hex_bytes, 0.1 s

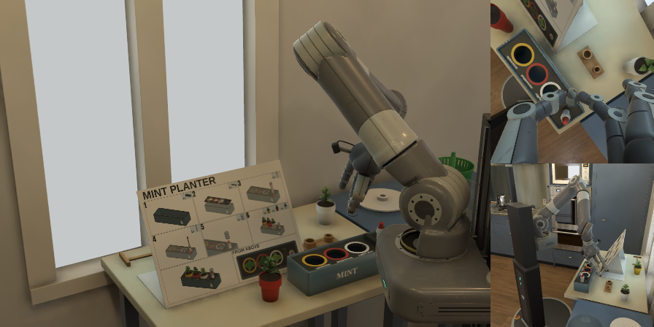R 279 886 1931, -26 96 6, 14 -2 99, 21, tips 0 -24 175, 30 98 175, 0 21 178, -30 96 176. Base. Camera 1060, 0 37 93, 100 1 0

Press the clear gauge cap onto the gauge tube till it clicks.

6F87DE78A7D67EF884F5E8008008008007E080B800800800800800800800800800
